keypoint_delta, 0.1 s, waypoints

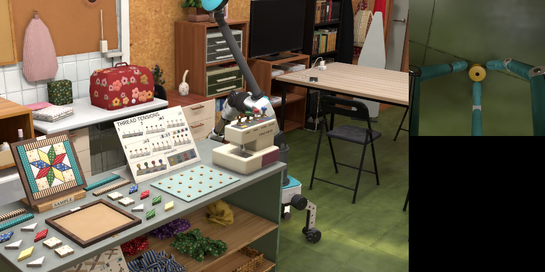R -64 1702 3023, 0 100 0, -81 0 -59, 37, tips 0 -25 200, 21 12 199, -21 12 199. Base. Camera 1717, 0 32 95, 100 -1 0

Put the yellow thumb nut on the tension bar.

R499502500499499496506500502t500500500i500500500m500500500 B500500500
